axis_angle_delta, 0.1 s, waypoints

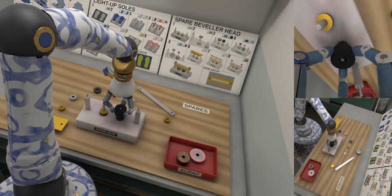R 428 -69 106, 0 0 -100, 49 -87 0, 38, tips 0 -27 146, 23 13 146, -24 14 146. Base. Camera -146 -237 721, 73 10 -67, 25 -96 13

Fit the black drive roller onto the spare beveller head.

position: 0.0 0.0 -0.2; rotation: -0.39 -0.02 0.92 0.7; gripper: 2.3; thumb: 0.0 1.3 -0.5; index: -1.7 -1.0 -0.8; middle: 1.6 -1.0 -0.7
base: 0.0 0.0 0.0
